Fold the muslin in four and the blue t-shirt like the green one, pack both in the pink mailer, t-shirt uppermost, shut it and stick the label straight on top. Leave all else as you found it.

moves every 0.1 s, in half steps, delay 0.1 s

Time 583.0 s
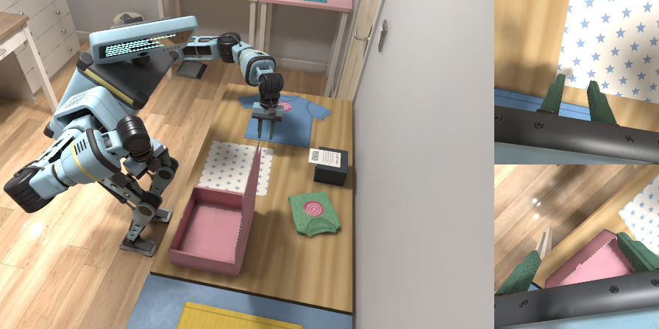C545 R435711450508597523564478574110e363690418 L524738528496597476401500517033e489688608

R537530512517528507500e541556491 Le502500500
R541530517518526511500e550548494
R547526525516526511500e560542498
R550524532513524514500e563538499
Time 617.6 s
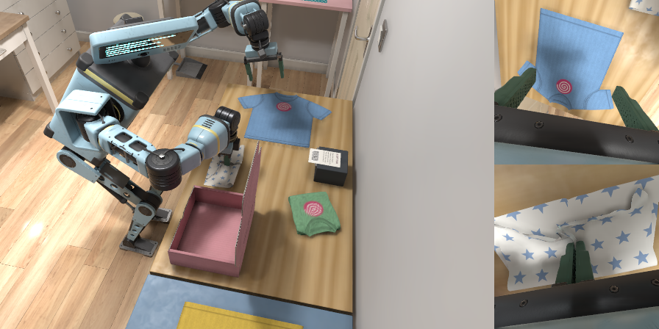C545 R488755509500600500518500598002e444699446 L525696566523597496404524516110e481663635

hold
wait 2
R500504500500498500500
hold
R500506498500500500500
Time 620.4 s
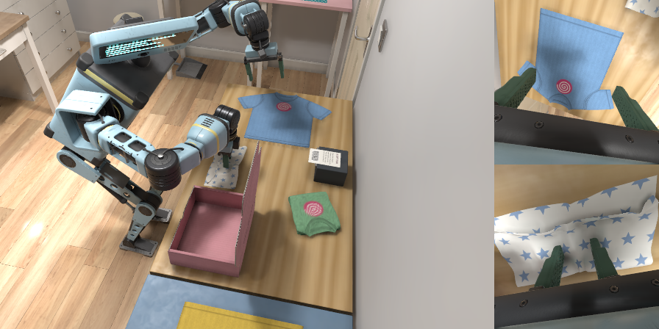C545 R488751509500600501518499598039e443698446 L525696566523597496404524516110e481663635

hold
hold
R500496500500500502534
R500494500
R502494502
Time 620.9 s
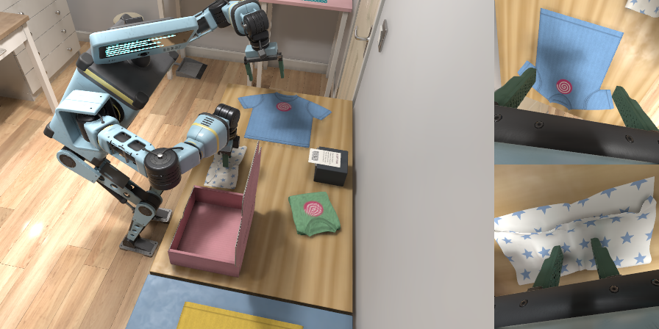C545 R488751509500600501518499598048e443697446 L525696566524597496404524516110e481663635

hold
R500500500
hold
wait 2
R500512500
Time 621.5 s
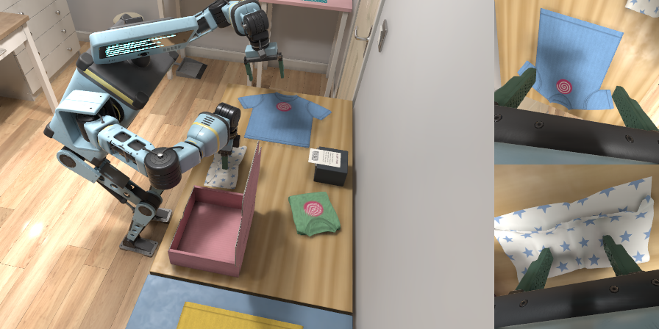C545 R488750509499600501518499598073e443697446 L525696566523597496404524516110e481663635

R500524500
R500524500
R500516500
R500508500
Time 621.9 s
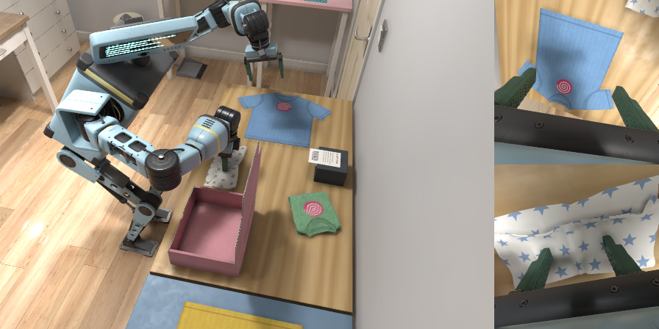C545 R488754509499600501518499598073e443699446 L525696566523597496404524516110e481663635

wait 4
R500504500
R500506500
R500508500
hold
hold
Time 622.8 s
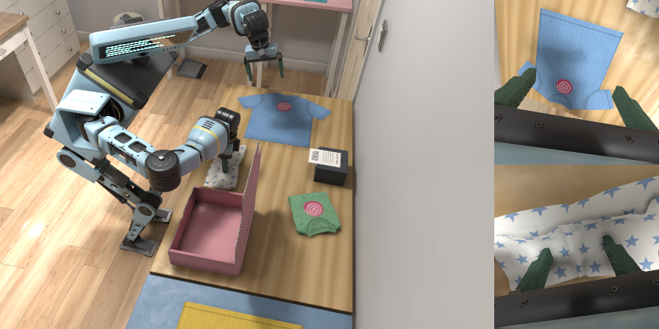C545 R488755509500600501518499598073e443699446 L525696566524597496404524516110e481663635

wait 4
R500510500500500500497
R500508500500500500496
R500508500500500500508
R498508500500500500497
hold
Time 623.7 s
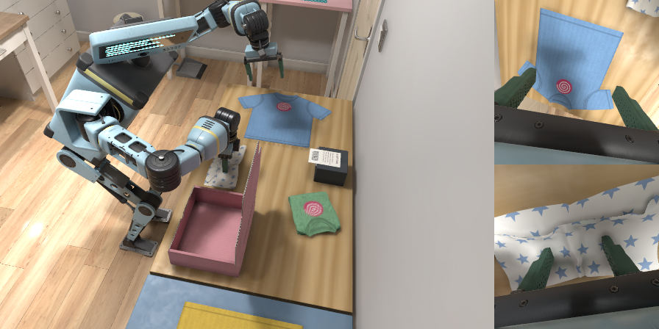C545 R488755509500600501518499598070e443699446 L525696566524597496404524516110e481663635

hold
R500508500500500502497
hold
R500510500500500500497
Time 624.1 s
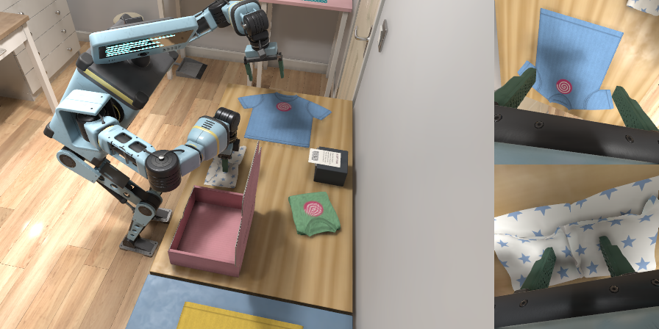C545 R488755509500600501518499598064e443699446 L525696566524597496404524516110e481663635

hold
R500508498500500500497
hold
R500508500500500502497
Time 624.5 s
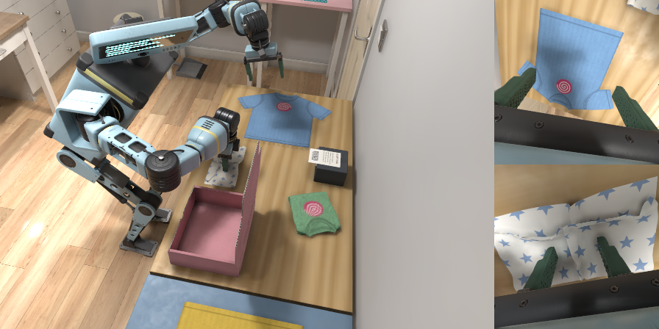C545 R488755509500600501518499598058e443699446 L525696566524597496404524516110e481663635

hold
R500508500500500500497
hold
R500510500500500500497
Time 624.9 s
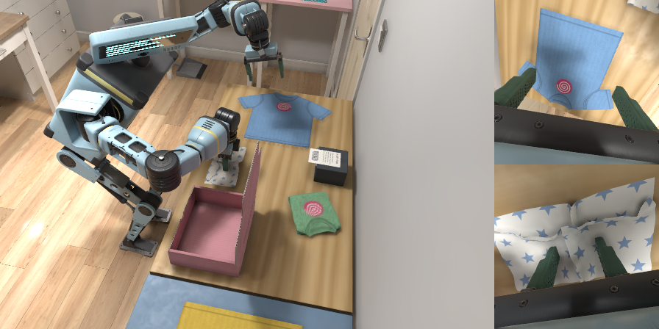C545 R488755509500600501518499598053e443699446 L525696566524597496404524516110e481663635

hold
R500508500500500502497
hold
R500508500500500500497
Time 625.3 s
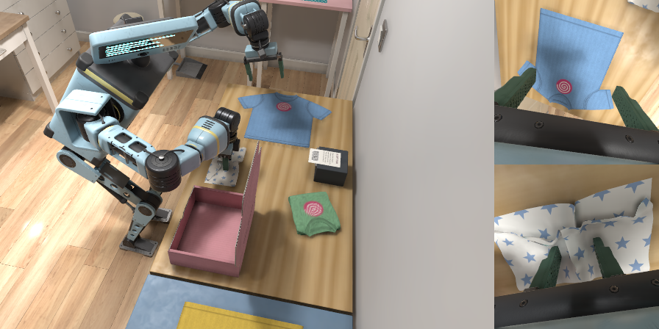C545 R488755509500600501518499598047e443699446 L525696566524597496404524516110e481663635

hold
R498508498500500500497
hold
R500508500500500502497
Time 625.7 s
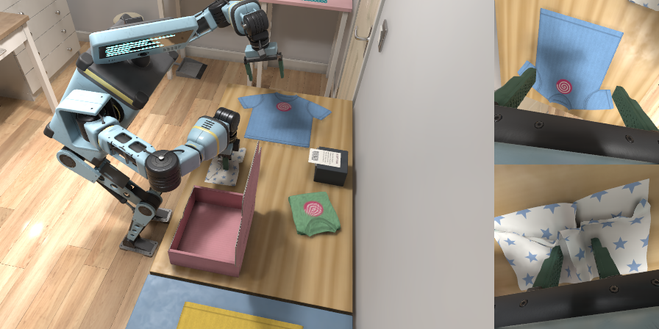C545 R488755509500600501518499598041e443699446 L525696566524597496404524516110e481663635

hold
R500510500500500500497
hold
R500508500500500500497
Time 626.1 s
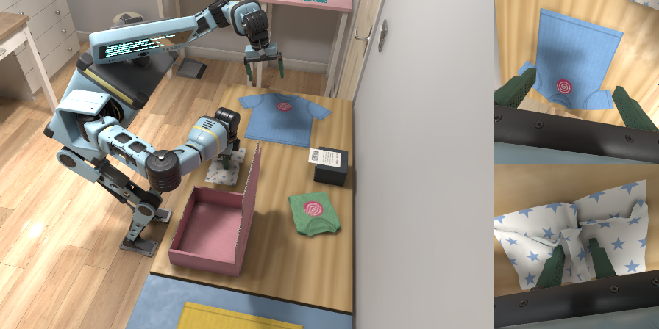C545 R488755509500600501518499598036e443699446 L525696566524597496404524516110e481663635

hold
R498508500500500502497
hold
R500508498500500500497
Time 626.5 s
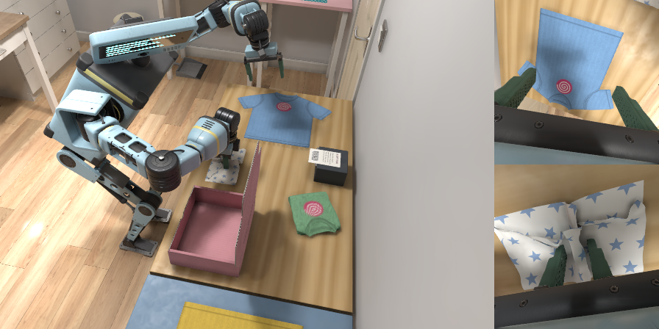C545 R488755509500600501518499598031e443699446 L525696566524597496404524516110e481663635

hold
R500510500500500500497
hold
R500508500498500502497
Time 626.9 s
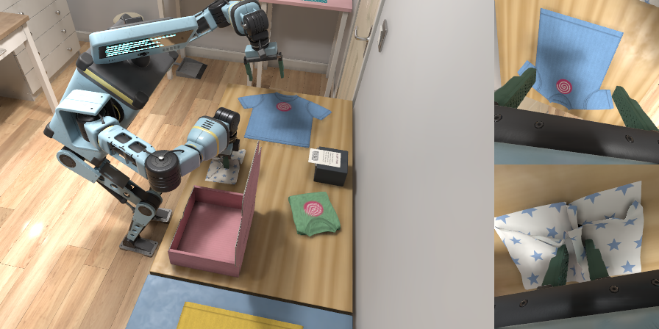C545 R488755509501600501518499598025e443699446 L525696566524597496404524516110e481663635

hold
R500508500500500500497
hold
R498510498500500500497
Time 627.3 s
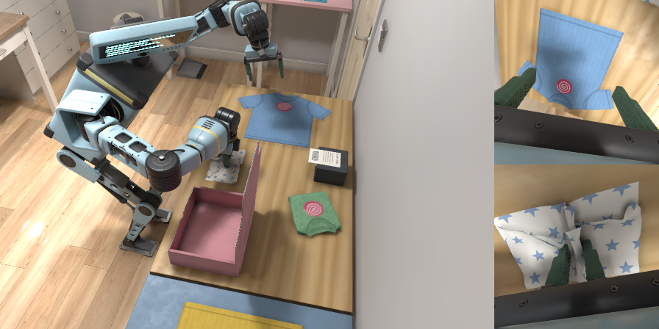C545 R488755509500600501518499598020e444699446 L525696566524597496404524516110e481663635

hold
R500508498500500502497
hold
R500510498500500500497
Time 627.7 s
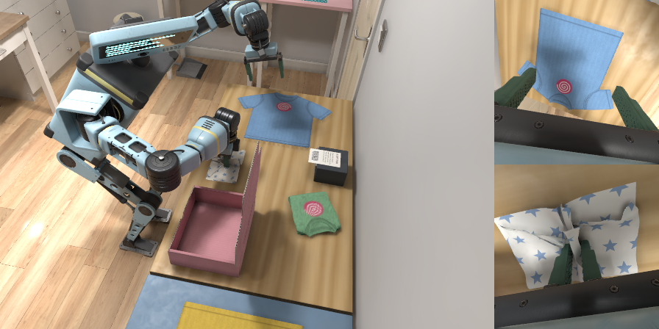C545 R488755509500600501518499598014e443699446 L525696566524597496404524516110e481663635

hold
R498508500498500502497
hold
R500510500500500500497
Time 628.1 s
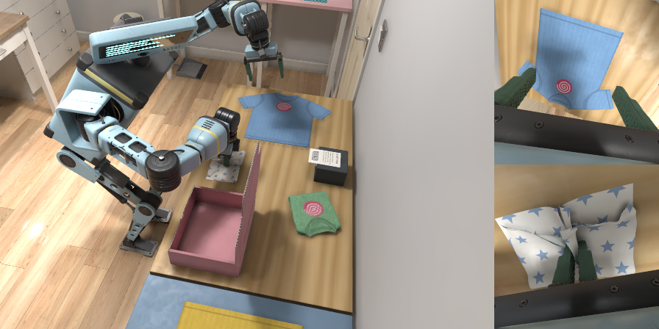C545 R488755509500600501518499598007e443699446 L525696566524597496404524516110e481663635

hold
R500508498
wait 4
R500510498
hold
hold
hold
R500508498
hold
hold
hold
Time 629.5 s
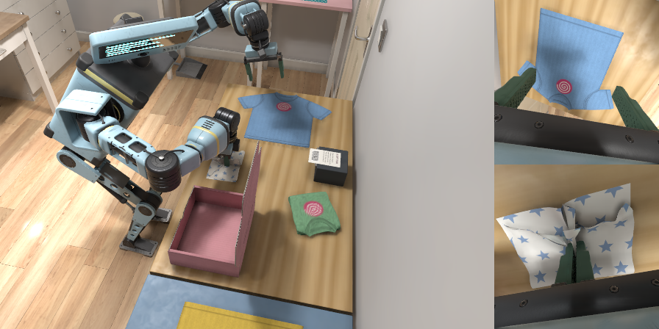C545 R488755509500600501518499598002e443700446 L525696566524597496404524516110e481663635

hold
R500510498
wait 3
R500508498
hold
hold
R500504500500500502497
R500498498
R500488498
R499478496498500498504
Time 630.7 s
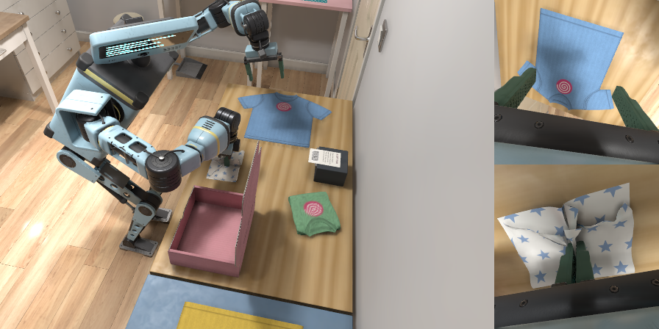C545 R488754509499600501518499598002e443700446 L525696566523597496404524516110e481663635

R499472494
R499472494500500500500
R499482496
hold
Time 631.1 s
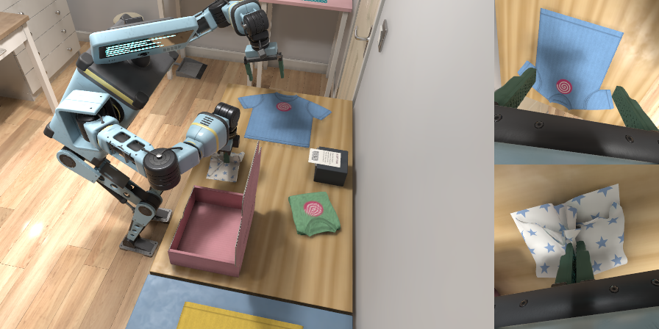C545 R488749508500600501518499598002e443697445 L525696566524597496404524516110e481663635

hold
hold
hold
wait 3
R499486496
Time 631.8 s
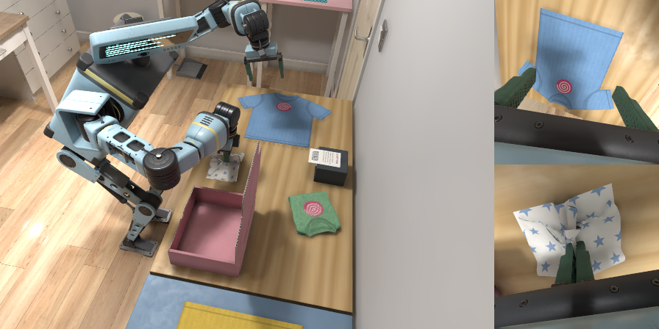C545 R488748508500600501518499598002e443697445 L525696566523597496404524516110e481663635

R498470490
R497460484
R494458479
R496454476
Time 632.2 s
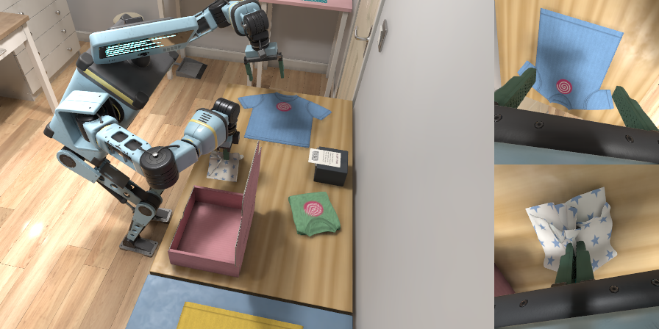C545 R487742505500600501518499598002e441694444 L525696566523597496404524516110e481663635

R496454476
R496458476
R497462480
R497470484
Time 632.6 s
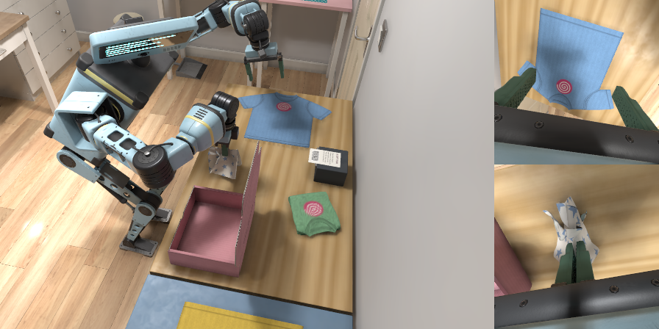C545 R486732500500600501518499598002e438690441 L525696566523597496404524516110e481663635

R498476488e491482493
R499486494
R500496498
hold
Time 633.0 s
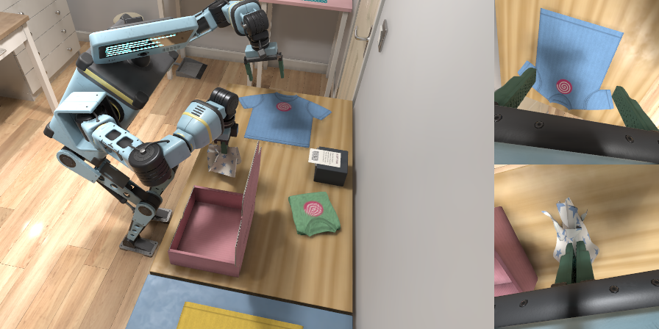C545 R486728498500600501518499598002e437687440 L525696566524597496404524516110e481663635

hold
hold
hold
hold
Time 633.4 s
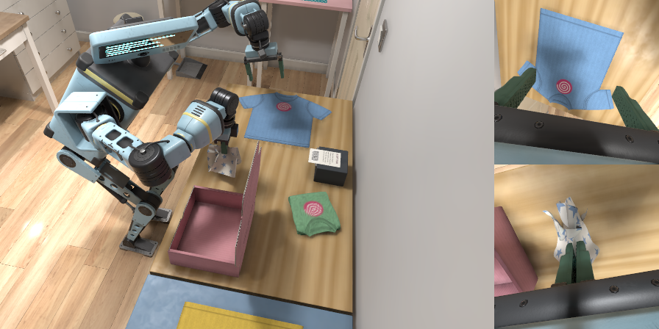C545 R486728498500600501518499598002e437687440 L525696566523597496404524516110e481663635

hold
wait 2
R500504500492500501500
R500508500482500503500
R501508504474500504500e524474532
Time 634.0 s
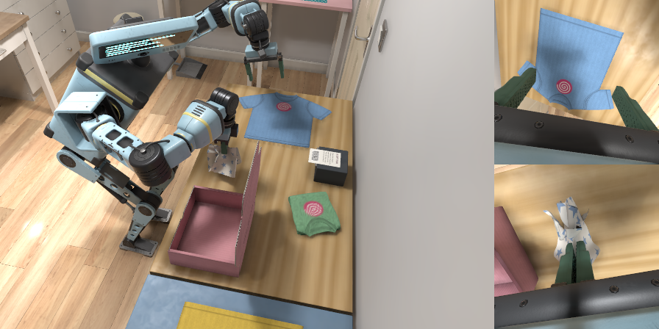C545 R486728498500600498518502598002e437687441 L525696566524597496404524516110e481663635

R501508506470500505500e528456546
R502510510466500506500e529452554
R502514514466500506500e533460561
R505518519468500505500e534464569
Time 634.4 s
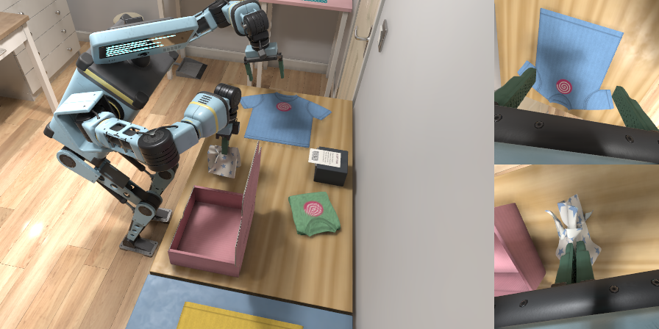C545 R486731499495597477518524596002e443679450 L525696566523597496404524516110e481663635

R506520525468500505500e533468574
R505522530472500505500e531474578
R506524534476500504500e528480578
R508526535478500504500e527496575
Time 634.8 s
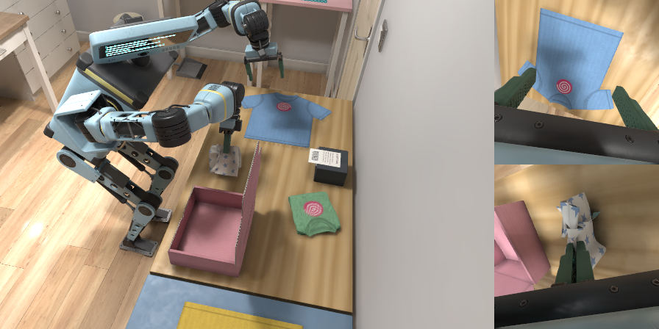C545 R487735505491589455516546587002e450672466 L525696566524597496404524516110e481663635

R506526537482500503500e528512570
R506528537484500503500e522508569
R506528534484500503500e516502572
R505528530484498503500e513508565
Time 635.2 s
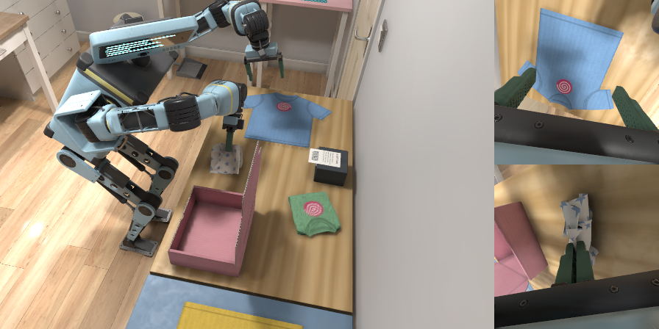C545 R488741513489581443515558580002e456673482 L525696566523597496404524516110e481663635

R505528528486498502500
R506528523486500502500
R506526521486500500500
R503522518488500502500
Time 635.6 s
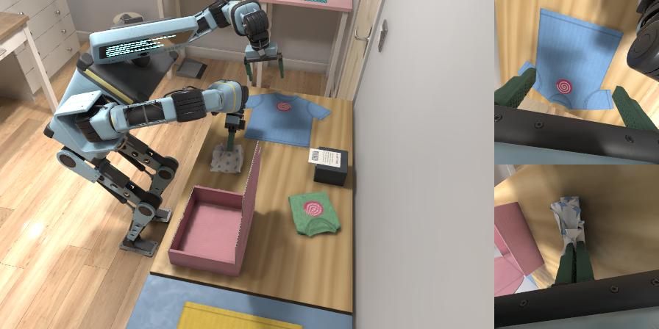C545 R490747519487574434513567573002e459677495 L525696566523597496404524516110e481663635

R501518516490500502500e509532529
R502514510492500501500e506530513
R501508508494500501500e503522508
R501504504
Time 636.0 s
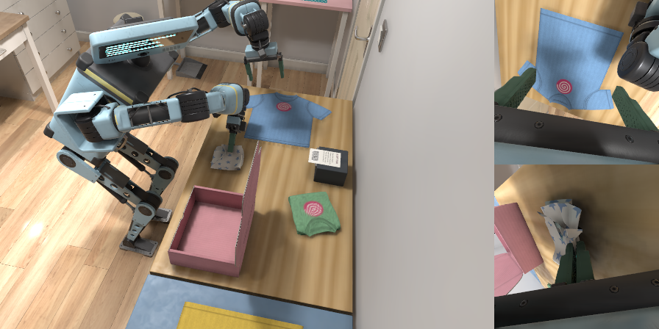C545 R490751522486568428512573567002e461683502 L525696566524597496404524516110e481663635

hold
hold
hold
hold
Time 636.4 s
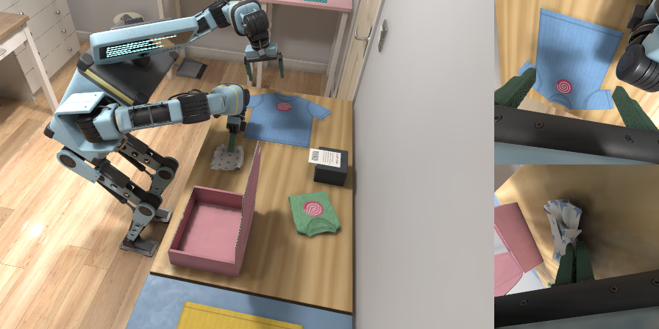C545 R490752523486567427512574566002e461684502 L525696566524597496404524516110e481663635

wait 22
R500498500500500500513
R500496502
R501496506504500499500
R502496512510500498500e496482499
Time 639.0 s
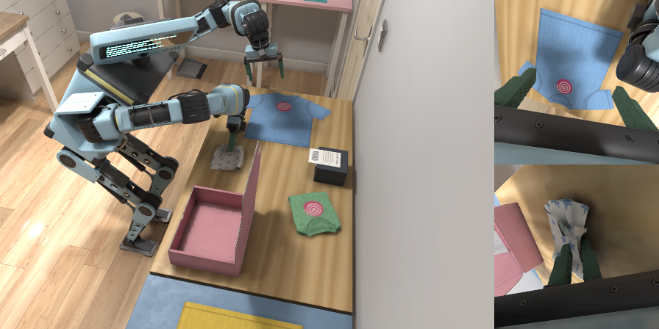C545 R490752523486567428512574566015e461684502 L525696566523597496404524516110e481663635

R503494516516500497500
R503492520518500497500e495478493
R504490522520500497500e494478489
R506484521520500497500
